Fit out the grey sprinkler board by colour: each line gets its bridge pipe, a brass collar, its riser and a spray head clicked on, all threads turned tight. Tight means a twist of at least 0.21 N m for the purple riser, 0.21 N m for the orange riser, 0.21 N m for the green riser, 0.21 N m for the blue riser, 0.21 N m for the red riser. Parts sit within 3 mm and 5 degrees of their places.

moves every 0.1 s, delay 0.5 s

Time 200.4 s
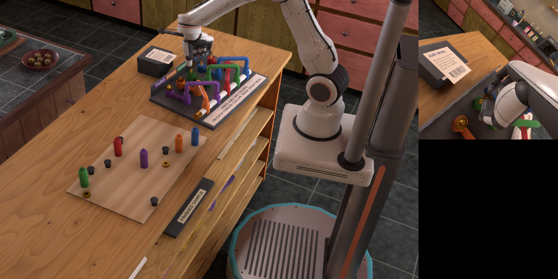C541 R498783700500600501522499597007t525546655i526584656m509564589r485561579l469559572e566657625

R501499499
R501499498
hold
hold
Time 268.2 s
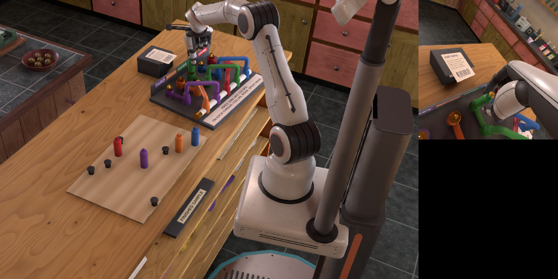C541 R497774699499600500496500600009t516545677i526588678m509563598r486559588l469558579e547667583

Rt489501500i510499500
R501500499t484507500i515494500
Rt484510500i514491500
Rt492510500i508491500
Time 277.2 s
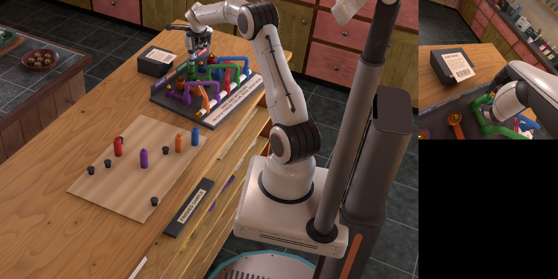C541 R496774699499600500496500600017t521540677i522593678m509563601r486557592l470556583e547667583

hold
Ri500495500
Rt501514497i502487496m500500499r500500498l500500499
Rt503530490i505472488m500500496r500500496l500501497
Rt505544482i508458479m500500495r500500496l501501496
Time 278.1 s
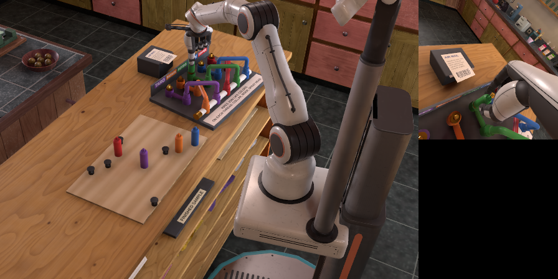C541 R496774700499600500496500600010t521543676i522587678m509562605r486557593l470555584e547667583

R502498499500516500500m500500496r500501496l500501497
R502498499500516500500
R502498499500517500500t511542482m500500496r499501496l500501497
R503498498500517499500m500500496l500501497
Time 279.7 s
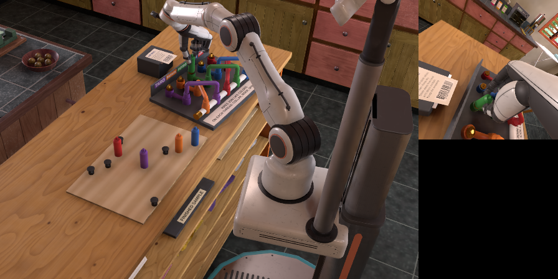C541 R496774700498600501565501576007t512546675i525585678m509564589r486561580l469560572e535681588

hold
Rt519534488i504470487
Rt507512498i501489497
R501497498t499500500i499500500
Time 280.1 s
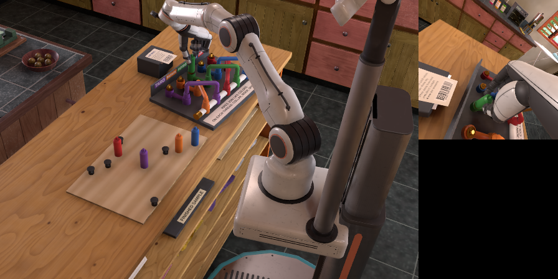C541 R496774700498600501565501576008t512546675i524585678m509564589r486561580l469560572e535681588

R500497499t498499500i498501500
R501495498t500499499i499502499
R501486498t501498499i499502499
R501476495t502494500i498505500m500499503r500499502l500499502
R501470483500499500500t506492501i498509500m500499508r500496504l500500504
R500470469500497500500t507495501i498507500m500497510r500498508l500498505
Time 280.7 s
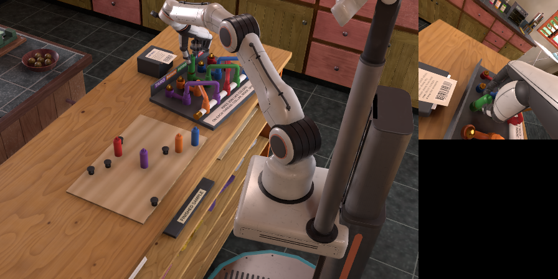C541 R496774700498600501565501576010t512544676i525587678m509564589r486561580l469560572e535681588

R500477458500495500500t506498501m500499510r500499506l501497508
R500487450499494500500m500500507r500500504
R500496447499495499500t502500500m500501505r500500503l501500503
R500500447499495499500m500500503r500500503l501500502
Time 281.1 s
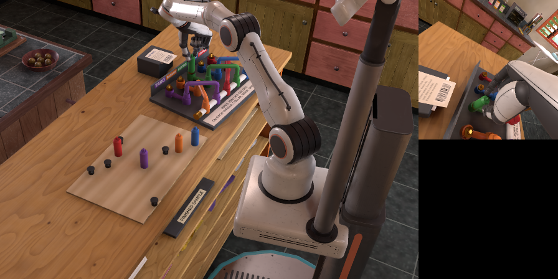C541 R496767698498600501565501576016t513540675i523591678m509563591r486560581l469559573e537676585

R500504447499495500500m500500502r500500503l501500502
R501505447499495500500r500500503
R501506447499495499500r500500503l500499502
R500506447499495499500l500499501
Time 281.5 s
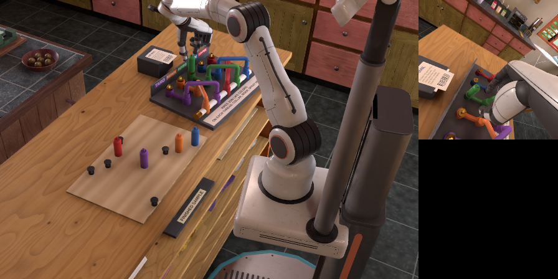C541 R495760680498600501559500580022t520536676i522597678m509562602r486558588l469556582e542660570

R500506447498494499500
R500506448498494500500
R500506448499495500500
R500506448499495499500
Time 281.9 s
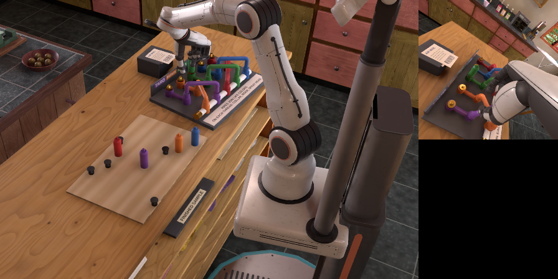C541 R494761660498600501554500584022t521536676i522597678m509561605r486557592l470556584e545653560

R500506448498495499500
R500507448498495500500
R499507449498496500500
R499508449498496500500
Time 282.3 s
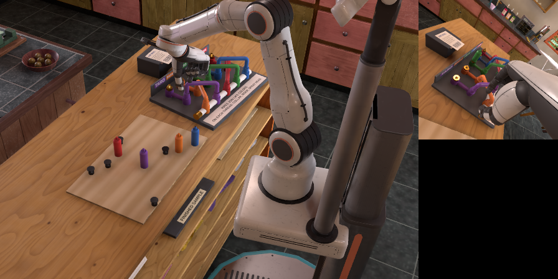C541 R494764634499600501546500589022t521536676i522597678m509561605r486557594l470555585e552645545

R499511451499495499500
R499513455499494499500
R499514468498496500500
R500513482498497500500
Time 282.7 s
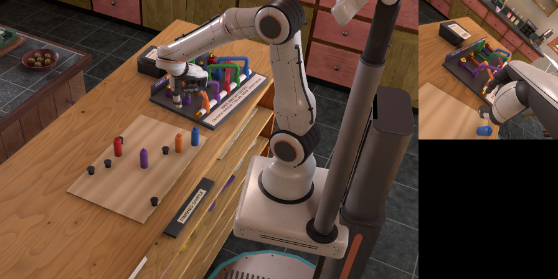C541 R493767611499600501539499592022t521536676i522597678m509561605r486557594l470555585e558642536

R500508493
hold
hold
hold
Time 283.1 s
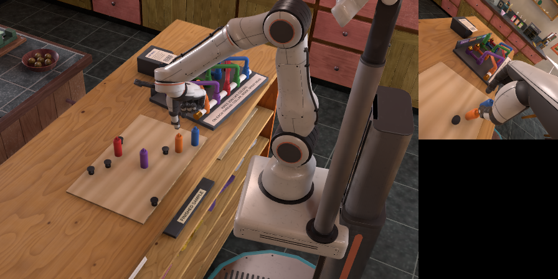C541 R492772591500600502532498595022t521536676i522597678m509561605r486557594l470555585e559641531

hold
R500500500
R499500499
hold
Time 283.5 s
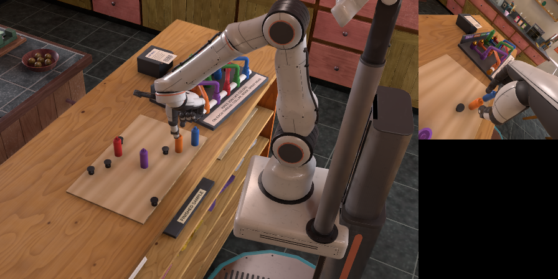C541 R492775588500600500530500595022t521536676i522597678m509561605r486557594l470555585e559641531

hold
hold
R501507501
R502514502499500500500
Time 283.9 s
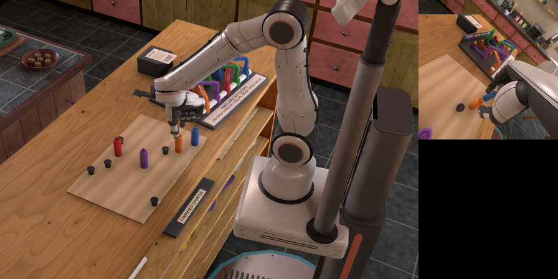C541 R491775588500600500530500595022t521536676i522597678m509561605r486557594l470555585e558641532

R501518502
R501518501
R501517500
R501513500
R500507500
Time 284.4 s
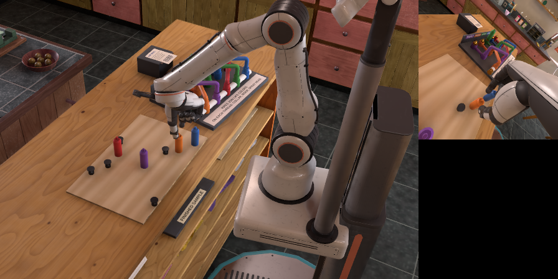C541 R492778588501600500530500595022t521536676i522597678m509561605r486557594l470555585e556642532

hold
hold
hold
hold
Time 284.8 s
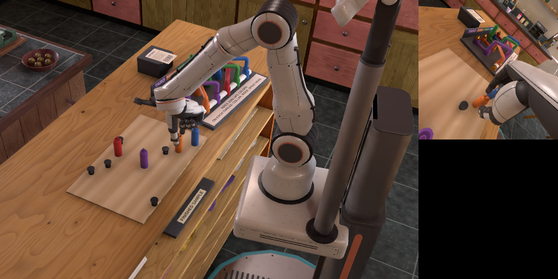C541 R492785589501600499531501595022t521536676i522597678m509561605r486557594l470555585e551644534

Rt500504500i499497500
hold
Ri499497500
Rt500503500i500496500
Ri500496500
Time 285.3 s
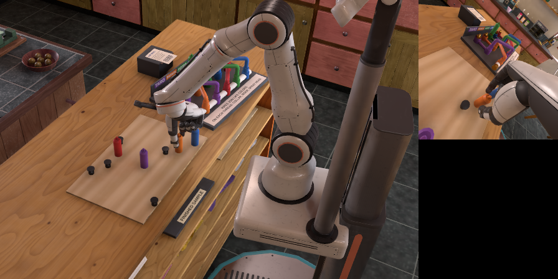C541 R492786589500600499531501595022t521536676i522597678m509561605r486557594l470555585e550644535

Rt500503500i500496500
Rt500503500i500496500
Rt500503500i500496500
Rt500503500i501495500
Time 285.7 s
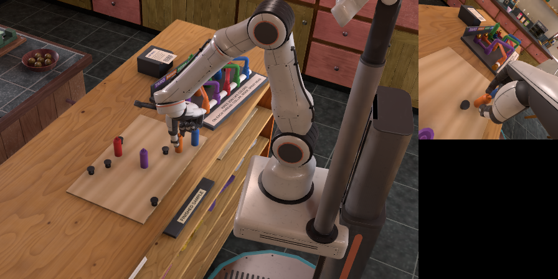C541 R492786589500600499531501595017t521540676i521594678m509561605r486557594l470555585e550644535

Rt500502499i500497499
Rt501509497i502491497m500500497r500500497l501501497
Rt501516495i502485495m500499495r500500496l501501496
R500495502499499501500t502518495i503484495m500500495r500500496
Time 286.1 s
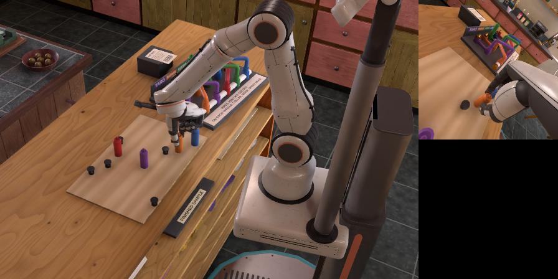C541 R492786589500600499531501595012t521543676i521590678m509561605r486557594l470555585e550644535

R498487506498497501500i502484495m500500495r500500496l501501496
R493482514496494500500m500500495r500500496
R487482525493490501500m500500496r500500496l501501497
R483484535491488501500m500500496r499501496l500501497
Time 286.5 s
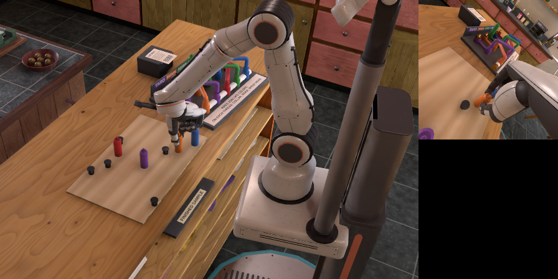C541 R492786589500600499531501595009t521544676i522588678m509562602r486558591l470556582e550644535

R480487539491488501500m500500496r499501496l500500497
R479489541492488502500m500500496r500501496l500501497
R482491541493487502500m500501496r500501497l500501497
R484491542494486501500
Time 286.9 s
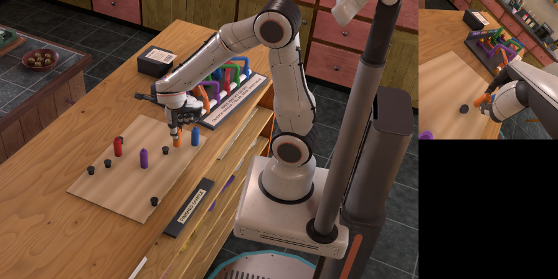C541 R489781593500600494524506597009t521545676i522588677m510562597r486557587l470557578e554643535

R485490546496485500500m499502498r499502498l500501498
R488489549497484500500
R491489549498484501500
R494489550500483502500
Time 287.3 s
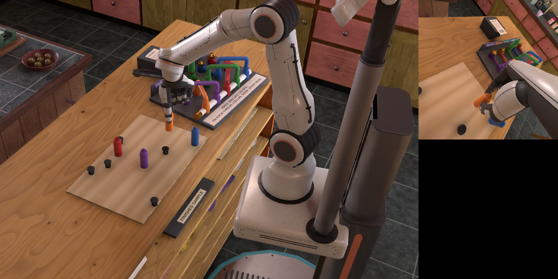C541 R480776611500598479502521598009t521545676i522588677m510562591r486558582l470558574e552645544

R498489549502483502500
R501489548504484502500
R504489548505484503500
R508489546506484504500
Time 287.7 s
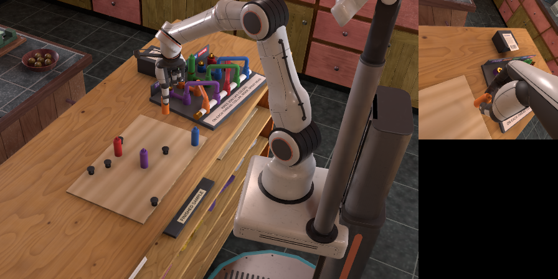C541 R475771632506596473479528594010t521545676i522588677m509564589r486560580l469560572e547650556

R511490541507486505500
R513492537507487507500
R516494537507487507500
R517499536508487507500
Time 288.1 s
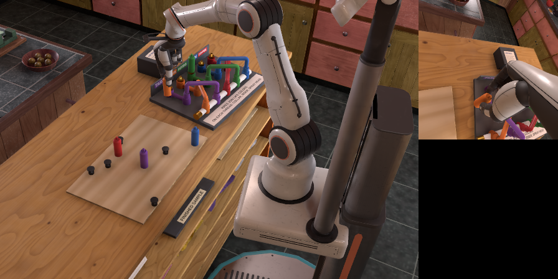C541 R475767651510597477458525588010t521545676i522588677m509564589r486560580l469560572e546654564

R515506530508488508500
R511511521506491506500
R506515511503496503500
R502514504
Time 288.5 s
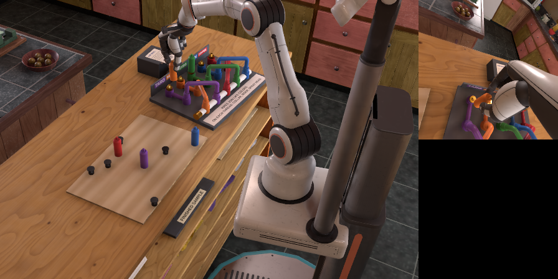C541 R481763673506599490437512576010t521545676i522588677m509564589r486560580l469560572e550658573

hold
hold
hold
R500499498
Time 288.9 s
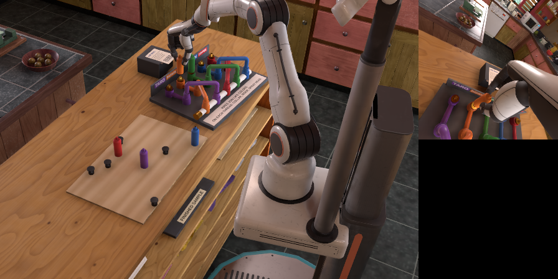C541 R486768684500600499426501568010t521545676i522588677m509564589r486560580l469560572e553662580

hold
R500499497
hold
hold
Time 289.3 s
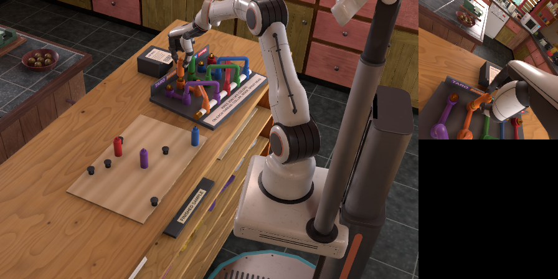C541 R486770684500600499426500568010t521545676i522588677m509564589r486560580l469560572e553662580

R501498499
hold
hold
R502500499501500501500
R503502499
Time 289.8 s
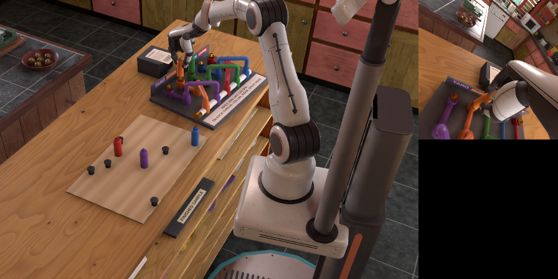C541 R486770684500600499426500568010t521545676i522588677m509564589r486560580l469560572e553662580

R502504499
R500504498
R500504498
R501503499
R501504499
R501504499
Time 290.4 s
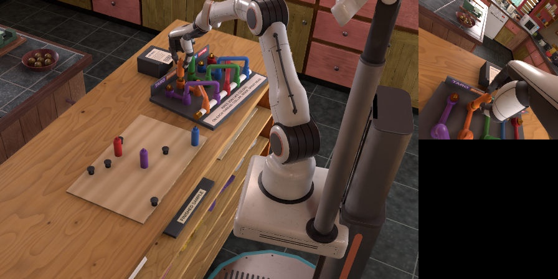C541 R487770684499600500427499568010t521545676i522588677m509564589r486560580l469560572e553662580

R500504498
R501504498
R501498499
hold
